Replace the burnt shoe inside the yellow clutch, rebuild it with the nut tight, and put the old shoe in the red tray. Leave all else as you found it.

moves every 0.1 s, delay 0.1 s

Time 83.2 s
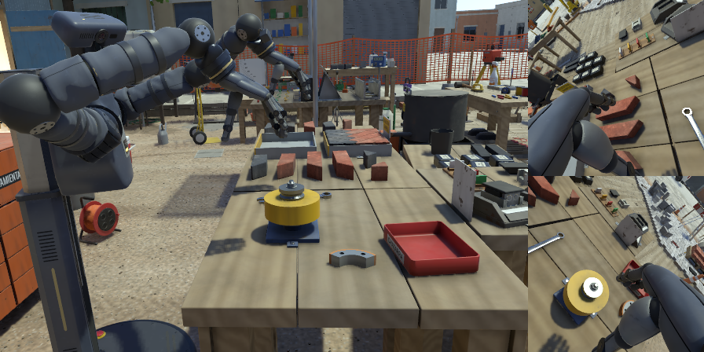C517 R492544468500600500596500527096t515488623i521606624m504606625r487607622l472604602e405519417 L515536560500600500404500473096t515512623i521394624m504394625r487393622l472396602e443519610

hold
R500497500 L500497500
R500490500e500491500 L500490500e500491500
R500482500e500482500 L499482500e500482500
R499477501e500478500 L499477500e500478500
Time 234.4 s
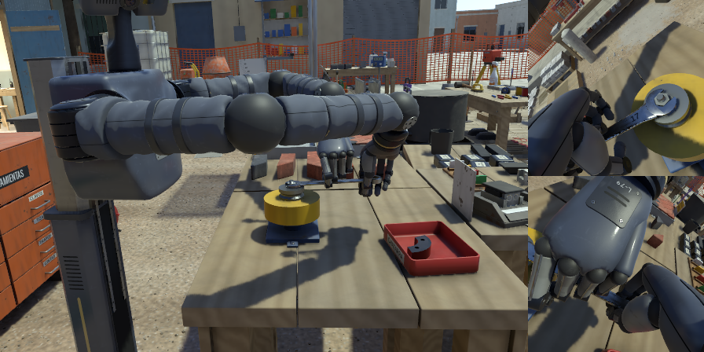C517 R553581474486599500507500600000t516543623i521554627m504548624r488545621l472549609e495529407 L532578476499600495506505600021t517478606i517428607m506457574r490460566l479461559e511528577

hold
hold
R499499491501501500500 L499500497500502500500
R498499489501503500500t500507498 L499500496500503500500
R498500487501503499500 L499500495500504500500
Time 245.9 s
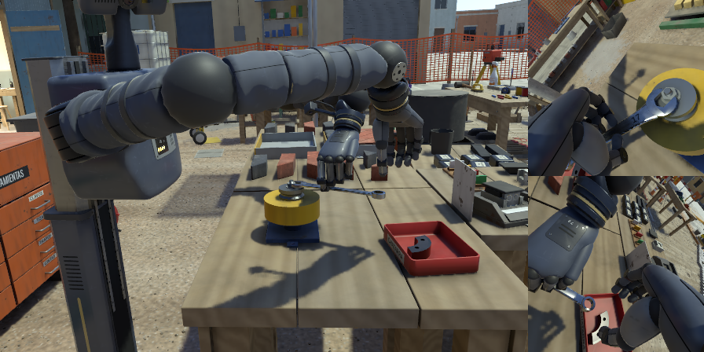C517 R558559447501600501553499585052t515513624i521580625m504580625r487581622l473583610e480514384 L532578466498600496550505587005t517468606i518440608m506456568r490459560l478460555e516534559

L505498499
L510496497
L510492497
L508487498
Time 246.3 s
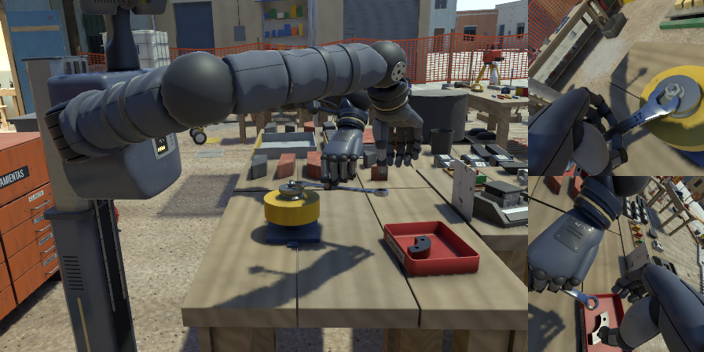C517 R558558447501600501553499585052t515513624i521580625m504580625r487581622l473583610e480514384 L535576466498600496550505587005t517468607i518439609m506456568r490459560l478460555e516534557

L503480505500498500500i501507496m500500499l501500499e499487506
L497476515500495500500e497484520
L491481530500492500500t500496497m500500498r500499498l501499499e493489538
L486489541500490500500e489495548
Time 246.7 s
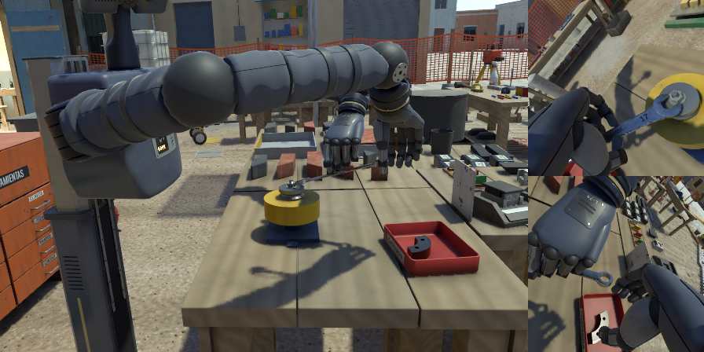C517 R558559447500600502553499585052t515513624i521580625m504580625r487581622l473583610e480514384 L534568472498600496543505590003t516467606i519443607m506456566r490459559l479460554e514529565

L484495545500490500500t502494497i501506498m500500498r500499498l500499498e484497553
L485499545500489501500t502495498m500500498r500499498e480498552
L489500535500491501500t501498502i500501503m500501509r500502508l500502507e482498540
L494500517t500499503i500501503
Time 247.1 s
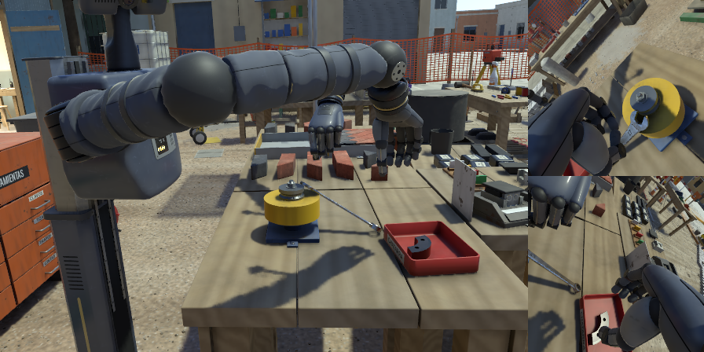C517 R558558447501600501553499585052t515513624i521580625m504580625r487581622l473583610e480514384 L528566489499600495530505595000t518462604i520448605m506456564r490458558l478459552e508528583

Lt500498502
Lt500496500
Lt500500499
Lt500498498i500503498m500500499r500500499l501500499
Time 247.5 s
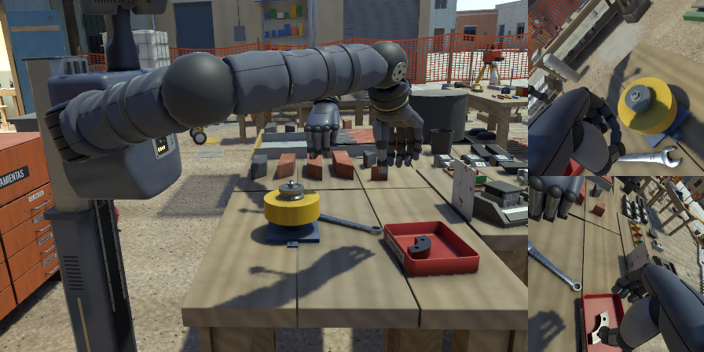C517 R558559447501600501553498585052t515513624i521580625m504580625r487581622l473583610e480514384 L527566491499600495528505596000t518460606i519448608m506457574r490460566l478461560e505527588

Lt500498499m500500497r500500497l501500497
L501506500500502500500t500499500i500501499m500500498r500500498l501500498
L505517498500505500500t500505502i499493500m500499500
L510524496500510500500t500510500i498485500m500500502r500500502l500500502
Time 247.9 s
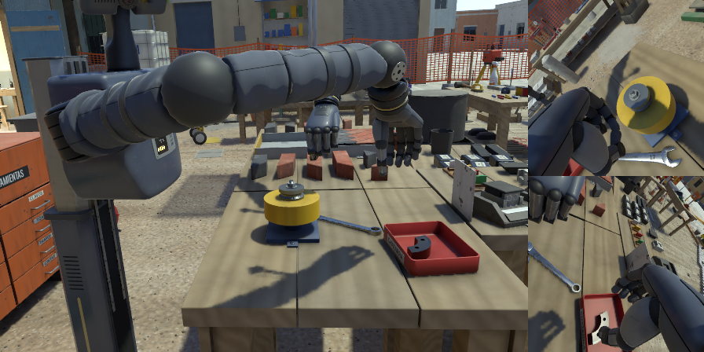C517 R558558447501600501553498585052t515513624i521580625m504580625r487581622l473583610e480514384 L528570491499600495532505595000t517462606i519447607m506457572r490460564l479461558e506530586

L515525495500515500500t500512499i498484500m500500502
L518523494500517500500t500510499
L518521493500518500500
L514519494500516500500
